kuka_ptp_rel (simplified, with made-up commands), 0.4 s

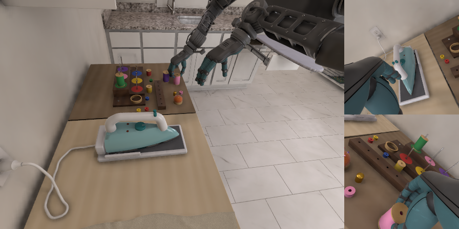R joints -27 60 -19 130 3 -56 64, 347 -296 59, 0 0 -100, 100 -9 0, 32, tips 15 24 124, 24 71 125, 6 70 125, -10 40 63. L joints 78 39 -94 136 38 -93 97, 395 60 254, 0 0 -100, -100 0 0, 96, tips 15 12 123, 21 -106 124, 4 -106 125, -13 -107 122. Torso joints 550. Base. Camera 778 494 567, -34 -65 -68, -91 42 6

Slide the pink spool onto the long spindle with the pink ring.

R: PTP_REL {A1 -0.93, A2 3.15, A3 3.21, A4 3.59, A5 3.50, A6 -2.22, A7 0.40}
R: GRIP(16.8)
R: SET_thumb({thumb_x -0.9, thumb_y -5.0, thumb_z 1.4})
R: SET_index({index_x 0.2, index_y 1.7, index_z 0.3})
R: SET_middle({middle_x 0.1, middle_y 1.0, middle_z 0.1})
R: SET_ring({ring_x 0.0, ring_y 0.0, ring_z -2.9})
L: PTP_REL {A1 0.00, A2 -0.04, A3 0.01, A4 -0.06, A5 -0.01, A6 0.02, A7 0.00}
